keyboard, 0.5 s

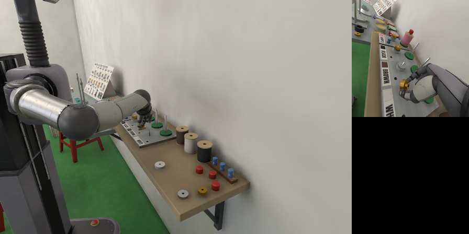R -155 396 869, -24 96 11, 30 -4 95, 13, tips 13 21 104, 13 56 105, 5 38 55, -8 36 48. Base. Camera 462, 0 38 93, 100 1 0

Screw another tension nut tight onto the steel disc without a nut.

> d66 f27 s87 i8 e4 j27 x13
